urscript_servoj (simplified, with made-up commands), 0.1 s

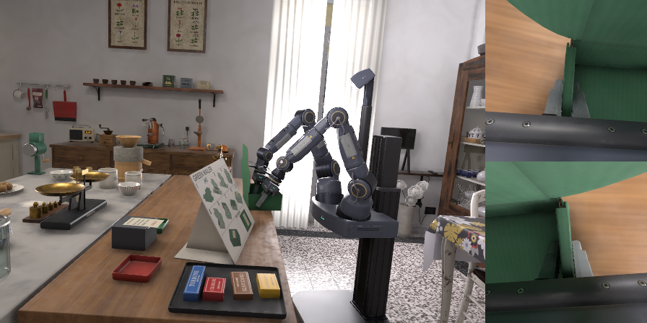R joints -35 38 -25 100 -11 38 25, 507 -103 22, 21 0 -98, -4 -100 -1, 17. L joints -40 35 -31 111 -31 15 39, 526 113 32, 50 -3 -86, -4 -100 1, 9. Torso joints 460. Base. Camera 866 1660 463, -16 -98 -15, -99 15 6
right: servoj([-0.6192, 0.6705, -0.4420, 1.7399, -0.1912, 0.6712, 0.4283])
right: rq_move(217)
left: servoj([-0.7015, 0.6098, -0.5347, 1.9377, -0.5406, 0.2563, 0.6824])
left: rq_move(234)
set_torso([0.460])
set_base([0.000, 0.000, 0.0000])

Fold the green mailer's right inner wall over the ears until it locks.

right: servoj([-0.6266, 0.6727, -0.4508, 1.7367, -0.1980, 0.6816, 0.4359])
right: rq_move(234)
left: servoj([-0.7038, 0.6157, -0.5409, 1.9356, -0.5434, 0.2607, 0.6834])
left: rq_move(255)
set_base([0.000, 0.000, -0.0001])
